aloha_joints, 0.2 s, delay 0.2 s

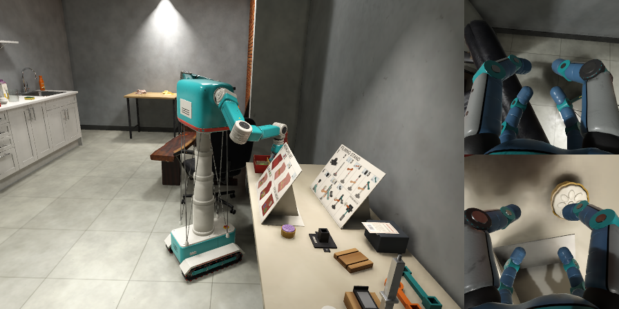R joints -27 63 13 121 -117 84 -79, 239 -514 107, 7 2 -100, 4 -100 -1, 63, tips 0 -38 123, 38 0 123, 0 38 123, -38 0 123. L joints 53 96 -56 138 -118 43 2, 430 295 318, 63 -31 -71, 15 -85 50, 35, tips 0 24 123, 24 0 123, 0 -24 123, -24 0 123. Torso joints 566. Base. Camera -828 -1730 700, 50 81 -32, 86 -51 3
[0.924, 1.677, -0.974, 2.411, -2.064, 0.753, 0.034, 0.28, 0.000, 0.024, 0.123, 0.024, 0.000, 0.123, 0.000, -0.024, 0.123, -0.024, 0.000, 0.123, -0.478, 1.101, 0.223, 2.103, -2.041, 1.474, -1.374, 0.50, 0.000, -0.038, 0.123, 0.038, 0.000, 0.123, 0.000, 0.038, 0.123, -0.038, 0.000, 0.123, 0.566, 0.000, 0.000, 0.000]

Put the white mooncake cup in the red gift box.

[0.919, 1.677, -0.975, 2.412, -2.072, 0.750, 0.038, 0.28, 0.000, 0.024, 0.124, 0.024, 0.000, 0.123, 0.000, -0.024, 0.123, -0.024, 0.000, 0.123, -0.355, 1.135, 0.137, 2.008, -2.116, 1.433, -1.524, 0.50, 0.000, -0.038, 0.123, 0.038, 0.000, 0.123, 0.000, 0.038, 0.123, -0.038, 0.000, 0.123, 0.567, 0.000, 0.000, 0.000]
